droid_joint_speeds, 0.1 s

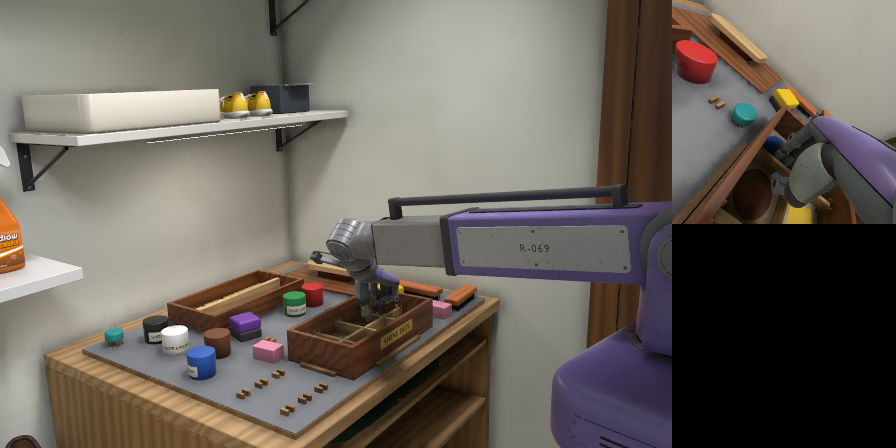R joints -4 81 137 -39 -76 87, 707 -69 44, 2 -3 -100, 27 -96 4, 17, tips 14 32 121, 23 64 123, 7 64 123, -8 30 77, -18 32 69. Torso joints 694. Base. Camera -205 810 535, 74 -63 -22, -66 -75 -3

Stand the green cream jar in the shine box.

[0.00, 0.17, -0.014, 0.03, -0.13, -0.11, 0.81, 0.000, 0.000, 0.000, 0.000, 0.000, 0.000, 0.000, 0.000, 0.000, 0.000, 0.000, 0.000, 0.000, 0.000, 0.000, 0.000, 0.000, 0.000, 0.00]
